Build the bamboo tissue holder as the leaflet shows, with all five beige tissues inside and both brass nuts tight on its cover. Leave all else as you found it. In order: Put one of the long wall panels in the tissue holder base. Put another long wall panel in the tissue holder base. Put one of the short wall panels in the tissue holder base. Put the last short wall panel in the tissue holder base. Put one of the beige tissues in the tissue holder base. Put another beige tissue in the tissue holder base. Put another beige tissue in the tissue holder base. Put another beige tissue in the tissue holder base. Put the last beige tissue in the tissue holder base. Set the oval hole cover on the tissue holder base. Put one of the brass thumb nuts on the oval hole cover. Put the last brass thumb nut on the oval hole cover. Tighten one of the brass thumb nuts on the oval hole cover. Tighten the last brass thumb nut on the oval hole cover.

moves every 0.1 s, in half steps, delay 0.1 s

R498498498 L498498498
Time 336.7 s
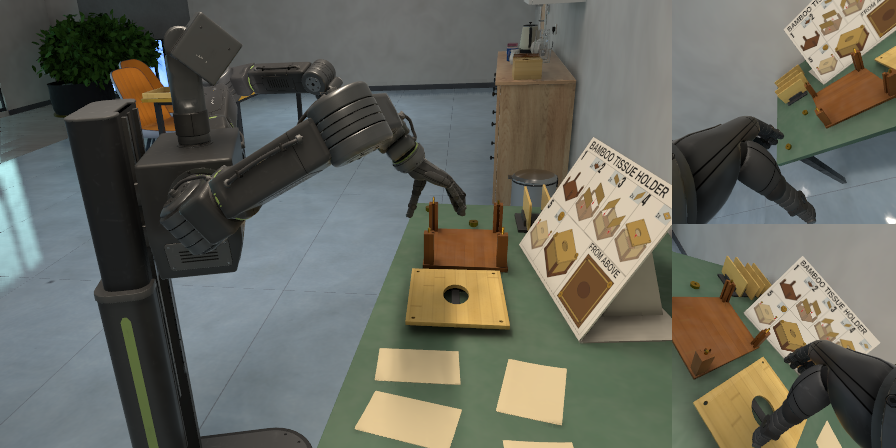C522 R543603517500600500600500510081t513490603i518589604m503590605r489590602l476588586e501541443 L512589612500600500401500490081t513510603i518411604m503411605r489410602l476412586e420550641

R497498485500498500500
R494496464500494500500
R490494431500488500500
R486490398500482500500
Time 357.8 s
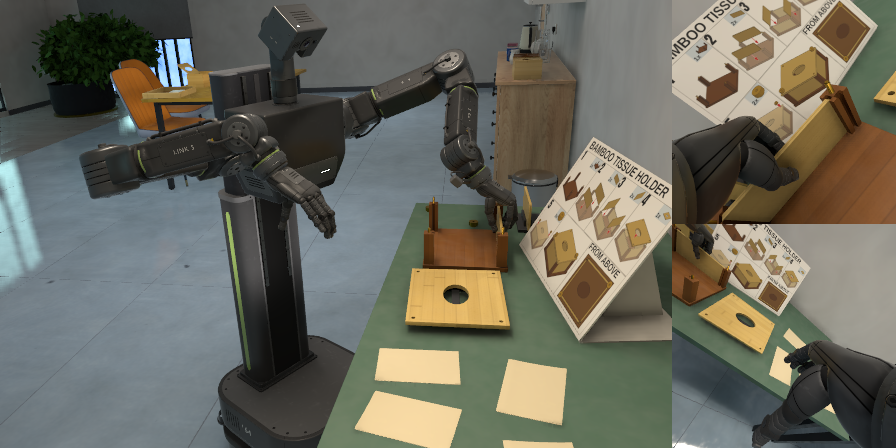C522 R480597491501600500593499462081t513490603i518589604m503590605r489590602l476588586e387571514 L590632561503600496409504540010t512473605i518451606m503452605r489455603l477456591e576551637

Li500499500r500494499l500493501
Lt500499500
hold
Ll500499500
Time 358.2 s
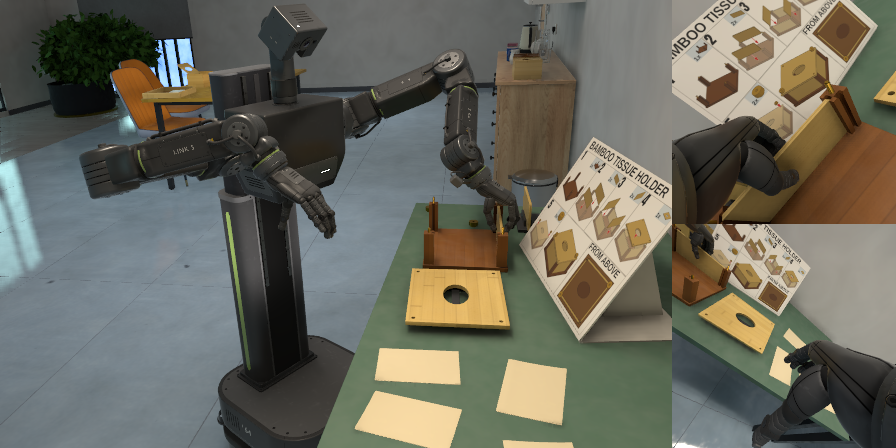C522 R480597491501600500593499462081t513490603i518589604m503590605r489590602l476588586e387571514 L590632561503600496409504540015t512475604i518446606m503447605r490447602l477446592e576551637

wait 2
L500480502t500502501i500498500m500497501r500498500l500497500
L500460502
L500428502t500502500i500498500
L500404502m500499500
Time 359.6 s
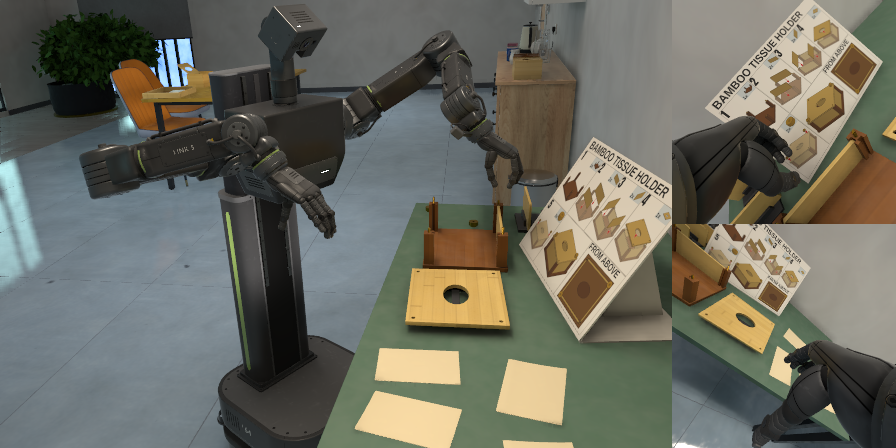C522 R480597491501600500593499462081t513490603i518589604m503590605r489590602l476588586e387571514 L590604561503600496408504540020t512477604i518445606m503444606r489444602l477442592e571539646

hold
hold
R499480504t500505501i500495501m500494500r500495500l500496502 L500498514500506500500
R499460504t500511501i500489501m500489500r500489500l500492504 L499494528500514500500
R499430504t500511501i500487501m500488500r500488500l500492504 L499490551500526500500
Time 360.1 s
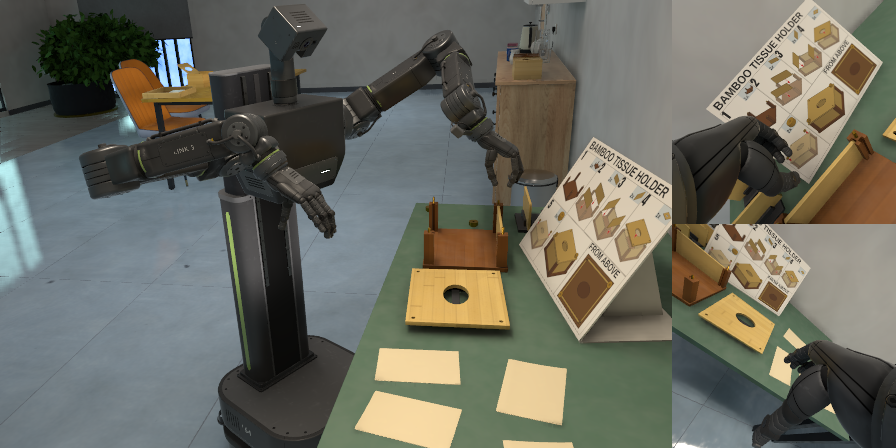C522 R480596491501600500593499462081t513491604i518588605m503588605r489589602l476587586e387571514 L590604561503600496409504541020t512477604i518445606m503444606r489444602l477442592e571539646

R499406504t500512500i500489500m500488500r500488500l500494503 L500486569502536500500
R499390504t500511500i500489500m500488500r500488500l501493502 L500486581502544500500
R499386504t500512500i500489500m500488500r500488500l501490502 L501486586504548503500
R499400504t500512500i500489500m500488500r500488500l500489501 L501486586504548503500
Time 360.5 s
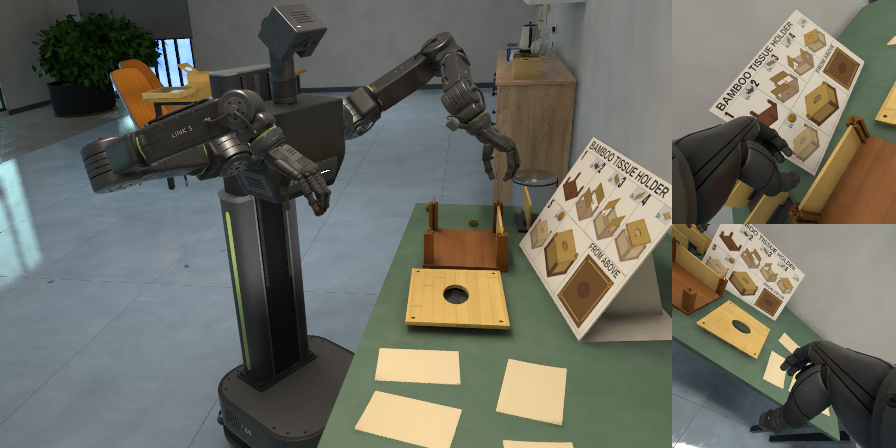C522 R480582491501600500593499462051t513507605i518570606m503571605r490571602l477576591e390565513 L590602572502600496418504558020t512477604i518445606m503444606r489444602l477442592e572543664

R500420502t500511500i500488500m500488500r500488500l500487500e521460498 L501484586504548501500
R500448502t500510500i500494500m500495500r500495500l500489500e514468500 L499484585502548500500
Rt500503500i500494500m500495500r500495500l500496500 L497484587502548500500
Rt500503500m500497500r500497500l500496500 L497484587504548501500
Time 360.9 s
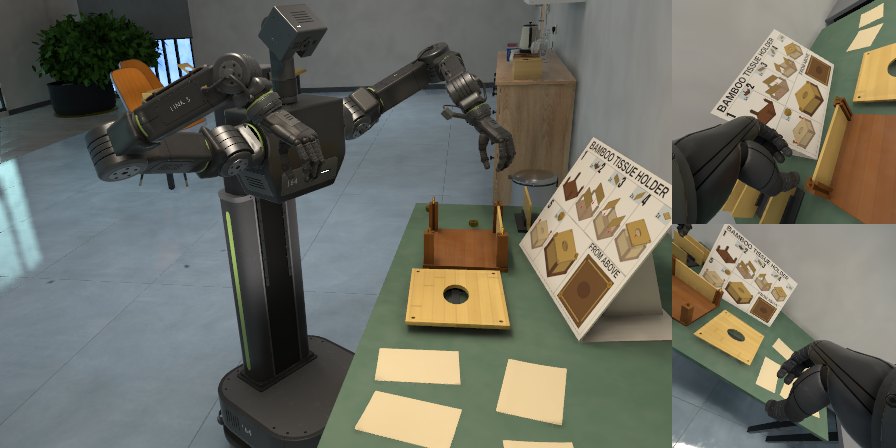C522 R480571491501600500593499462028t513519605i518559606m503559605r490559602l477562592e393560513 L590600583501600498434502575020t512477604i518445606m503444606r489444602l477442592e571550678

Rt500503499i500496499m500498499 L497484585504546501500
Rt501516495i500491497m500495498 L499486573504540501500
Rt500503500i500498500m500499500 L500490559502532502500
Rt501510498i500495499m500497500 L500494536502522502500
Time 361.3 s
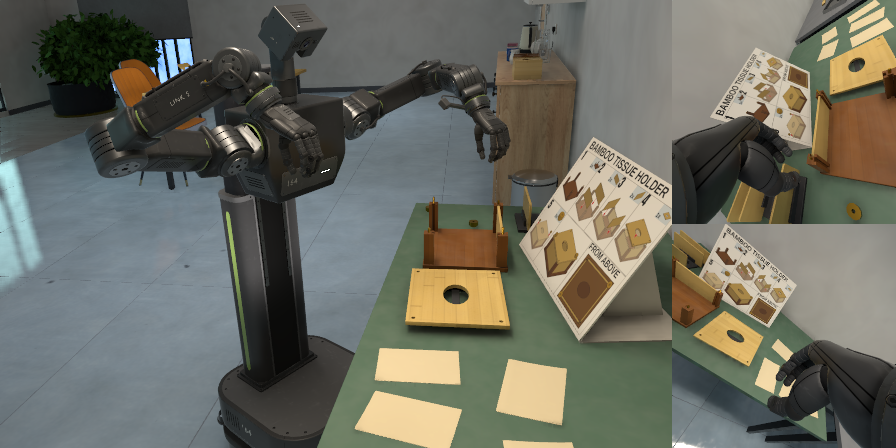C522 R480569492501600500593499462017t513525604i518553605m503556604r490556602l477558592e393559513 L589598596501600499454501589020t512477604i518445606m503444606r489444602l477442592e568562692

Rt499493502i500505501m500501501 L498496520
hold
Ri500505501
Rt500497501
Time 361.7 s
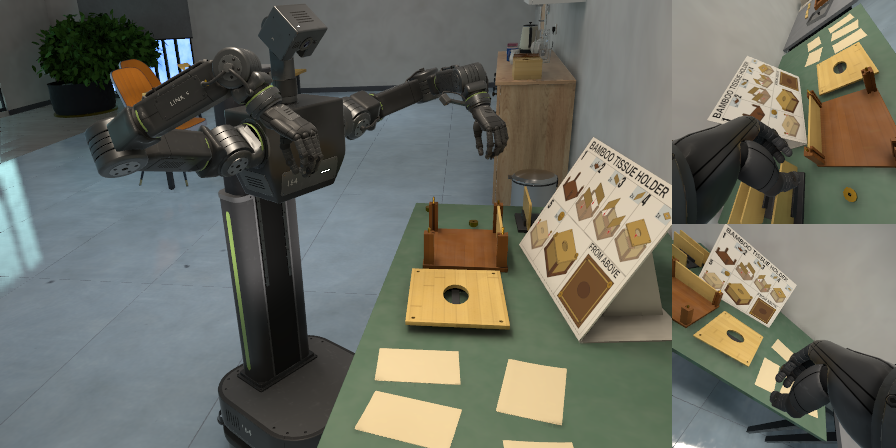C522 R480569492501600500593499462016t513526604i518554605m503555605r490556602l477558592e393559513 L590597600500600499463501593020t512477604i518445606m503444606r489444602l477442592e567567695

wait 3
R498498502
hold
hold
R498498502 B500499502
B502497507
B504493515
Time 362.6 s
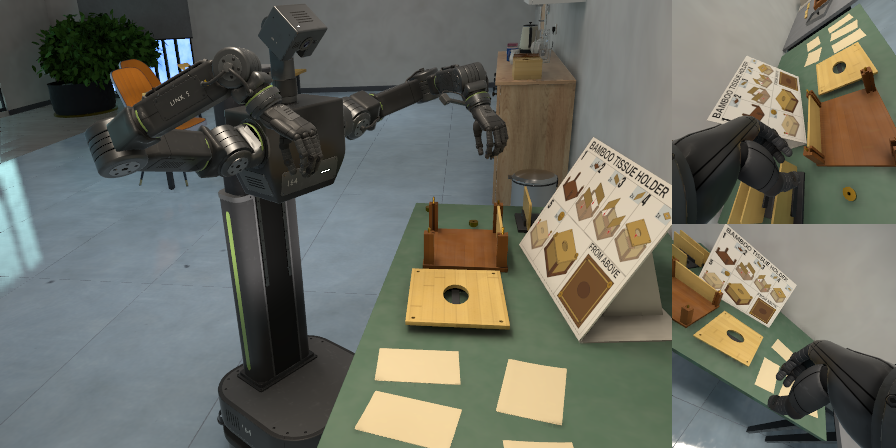C522 R480569492501600500593499462020t512523605i518556605m503555605r490556602l477558592e393559513 L589597601499600499462500593020t512477604i518445606m503444606r489444602l477442592e567567695

R498500500 B506488523
B508484531
B510481538
B511478545
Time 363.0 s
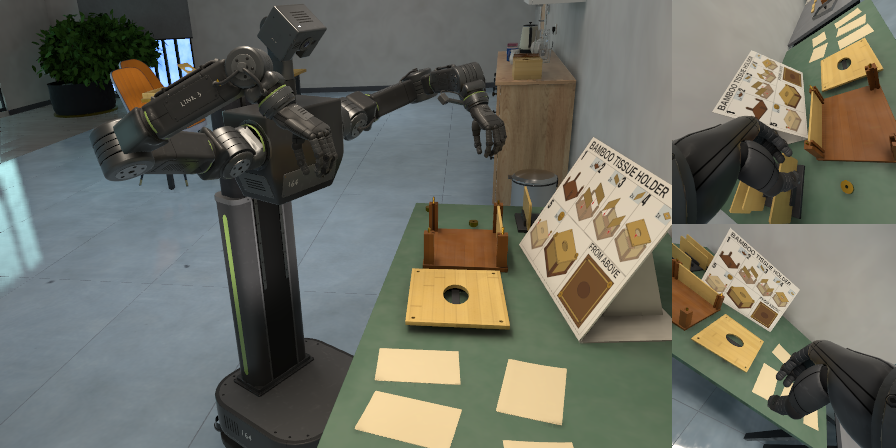C522 R488569489501600500595499468020t512523605i518556605m503555605r490556602l477558592e399559504 L589597605499600499457500590020t512477604i518445606m503444606r489444602l477442592e561567697

B513475552
B515473558
B517470564
B519467569
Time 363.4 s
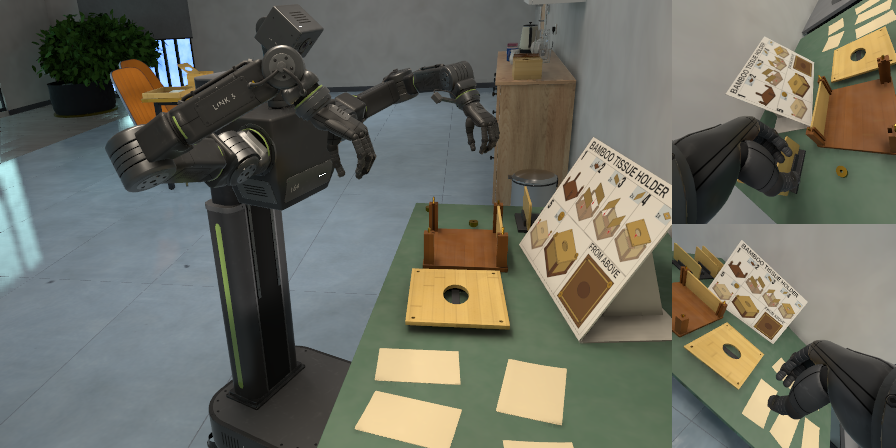C522 R504569484501600500599499483020t512523605i518556605m503555605r490556602l477558592e415559485 L588597614500600499444500583020t512477604i518445606m503444606r489444602l477442592e546567701

B520465573
B521463577
B522462580
B522461582
